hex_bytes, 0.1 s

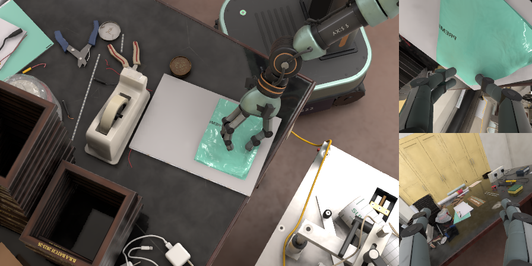R -245 1170 1164, -77 7 -64, -56 41 72, 126, tips 0 -75 146, 12 74 147, -12 74 147. L 87 1415 478, -38 75 -55, 89 45 1, 34, tips 0 27 146, 12 -24 146, -12 -25 147. Camera 1453, 0 94 33, 100 0 0

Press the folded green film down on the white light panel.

8008008008008008000008008008008008008008008008007C27CA7A5800800800B8A800800800800800800800800800
